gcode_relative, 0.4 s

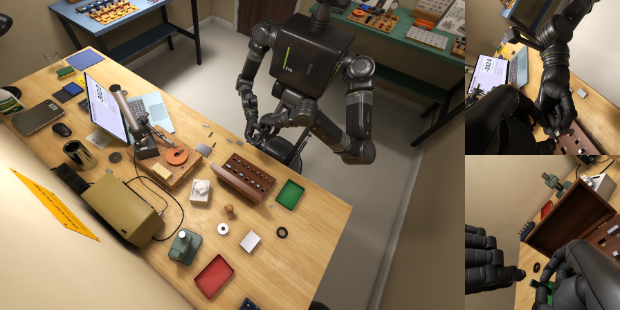R 393 55 947, 16 99 -4, 93 -17 -31, 0, tips 17 35 107, 19 55 108, 6 44 66, -10 42 59, -22 40 53. L 393 53 998, 23 -4 -97, 17 99 0, 9, tips 15 -30 125, 15 -64 125, 6 -44 74, -9 -40 66, -21 -39 60. Base. Camera 943 254 1712, -45 -30 -84, -60 80 4

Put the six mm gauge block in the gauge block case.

T1 G91 G1 X0.0 Y0.0 Z0.0 A0.0 B0.0 C0.0 S0.3
T2 G91 G1 X-0.2 Y0.4 Z-7.8 A-2.3 B0.4 C-2.7 S8.7
